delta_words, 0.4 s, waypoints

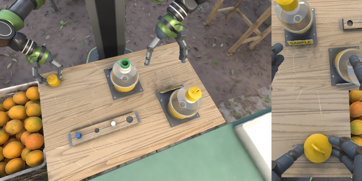R -334 608 338, 16 91 -37, -92 0 -40, 40, tips 0 -28 144, 12 29 147, -12 30 147. L 141 431 338, 7 91 -40, -98 0 -18, 120, tips 0 69 146, 12 -68 147, -12 -68 147. Camera 635, 7 90 43, 100 -7 0

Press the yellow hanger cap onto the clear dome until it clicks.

R right 26 up 32 ccw 1 close 16t500540480i500465485m500463485 L open 1t500501500i500500500m500500500
